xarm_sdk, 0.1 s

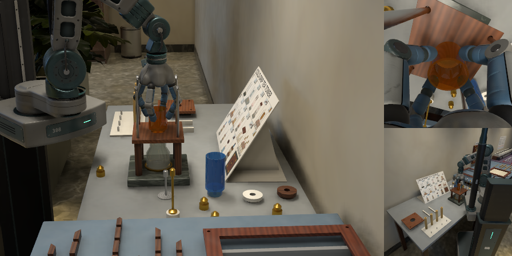R 352 233 927, 0 0 -100, 91 43 0, 51, tips 0 -35 157, 35 0 157, 0 35 157, -35 0 157. Base. Camera 1495 -813 1459, -65 68 -35, 72 69 0
arm.set_servo_cartesian([352.3, 232.7, 927.4, -179.9, -0.2, 115.2])
arm.set_gripper_position(271)
arm.move_thumb(0.0, -34.7, 156.6)
arm.move_index(35.1, 0.0, 156.5)
arm.move_middle(0.0, 35.5, 156.9)
arm.move_ring(-35.3, 0.0, 156.9)
base.move(0.0, 0.0, 0.0)

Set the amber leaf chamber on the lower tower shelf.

arm.set_servo_cartesian([352.3, 232.8, 922.3, -180.0, -0.2, 115.2])
arm.set_gripper_position(192)
arm.move_thumb(0.0, -22.7, 152.2)
arm.move_index(17.1, 0.0, 150.1)
arm.move_middle(0.0, 16.4, 149.5)
arm.move_ring(-16.3, 0.0, 149.4)
base.move(0.1, 0.0, 0.0)
